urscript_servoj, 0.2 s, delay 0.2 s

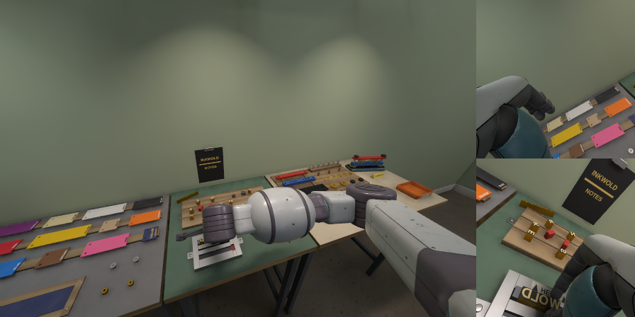R joints 88 44 -82 128 28 -94 92, 612 -84 41, 4 1 -100, 98 -20 4, 5, tips 21 39 153, 24 76 155, 8 54 86. L joints 122 77 -56 122 87 -97 43, 560 378 478, 0 0 -100, -100 0 0, 119, tips 22 14 152, 30 -130 154, 6 -130 154. Torso joints 462. Camera 210 -32 597, 82 -31 -48, -35 -94 0
servoj([1.5278, 0.7638, -1.4353, 2.2412, 0.4928, -1.6475, 1.6022]) # right
rq_move(243) # right
set_thumb([0.021, 0.039, 0.153]) # right
set_index([0.024, 0.076, 0.155]) # right
set_middle([0.008, 0.054, 0.086]) # right
servoj([2.1212, 1.3427, -0.9781, 2.1286, 1.5112, -1.6957, 0.7459]) # left
rq_move(0) # left
set_thumb([0.022, 0.014, 0.152]) # left
set_index([0.030, -0.130, 0.154]) # left
set_middle([0.006, -0.130, 0.154]) # left
set_torso([0.462])

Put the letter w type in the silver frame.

servoj([1.5277, 0.7635, -1.4355, 2.2422, 0.4922, -1.6492, 1.6025]) # right
rq_move(220) # right
set_thumb([0.021, 0.032, 0.153]) # right
set_index([0.023, 0.082, 0.154]) # right
set_middle([0.009, 0.054, 0.091]) # right
